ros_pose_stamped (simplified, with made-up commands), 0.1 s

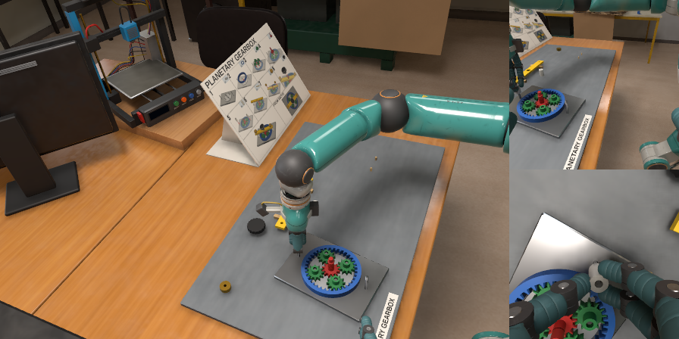R 590 -111 807, 3 -4 -100, 15 -99 5, 4, tips 0 -10 145, 12 11 147, -12 10 147. L 374 170 958, -4 -96 -26, -100 5 -5, 126, tips 0 75 145, 12 -74 147, -12 -74 147. Base. Camera 474 504 1575, 22 -73 -65, -97 -20 -12
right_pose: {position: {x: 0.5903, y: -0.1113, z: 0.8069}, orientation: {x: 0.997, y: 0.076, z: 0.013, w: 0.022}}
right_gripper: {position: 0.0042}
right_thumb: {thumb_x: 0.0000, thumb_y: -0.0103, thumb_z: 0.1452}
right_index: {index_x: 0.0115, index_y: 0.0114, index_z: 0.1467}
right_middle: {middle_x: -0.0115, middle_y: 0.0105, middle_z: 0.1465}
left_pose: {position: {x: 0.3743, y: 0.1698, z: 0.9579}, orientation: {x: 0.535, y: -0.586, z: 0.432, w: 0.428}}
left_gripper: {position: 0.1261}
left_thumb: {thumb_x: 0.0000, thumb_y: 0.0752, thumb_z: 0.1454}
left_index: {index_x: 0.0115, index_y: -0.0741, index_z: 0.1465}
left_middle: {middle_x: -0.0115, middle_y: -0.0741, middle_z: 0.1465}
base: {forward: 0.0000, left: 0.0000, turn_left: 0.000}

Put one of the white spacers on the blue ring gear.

right_pose: {position: {x: 0.5903, y: -0.1113, z: 0.8019}, orientation: {x: 0.997, y: 0.076, z: 0.013, w: 0.022}}
right_gripper: {position: 0.0000}
right_thumb: {thumb_x: 0.0000, thumb_y: -0.0023, thumb_z: 0.1416}
right_index: {index_x: 0.0115, index_y: 0.0034, index_z: 0.1437}
right_middle: {middle_x: -0.0115, middle_y: 0.0035, middle_z: 0.1435}
base: {forward: -0.0001, left: -0.0002, turn_left: 0.000}
